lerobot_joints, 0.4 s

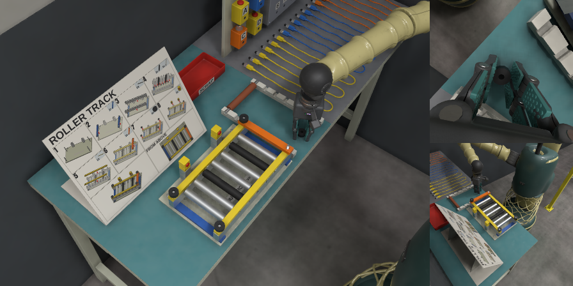R joints 124 57 68 124 -71 -85 -45, 587 -224 13, 0 0 -100, 95 32 0, 23. Torso joints 405. Base. Camera 424 652 1151, 27 -51 -82, -88 -47 0
{"j1.pos": 123.9, "j2.pos": 56.5, "j3.pos": 67.9, "j4.pos": 124.1, "j5.pos": -71.4, "j6.pos": -85.5, "j7.pos": -45.2, "grip.pos": 21, "t1.pos": 405.0, "forward.pos": 0.0, "left.pos": 0.0, "turn_left.pos": 0.0}

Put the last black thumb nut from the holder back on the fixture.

{"j1.pos": 127.5, "j2.pos": 55.4, "j3.pos": 72.0, "j4.pos": 120.7, "j5.pos": -65.4, "j6.pos": -91.3, "j7.pos": -47.8, "grip.pos": 13, "t1.pos": 405.1, "forward.pos": 0.0, "left.pos": 0.1, "turn_left.pos": 0.0}
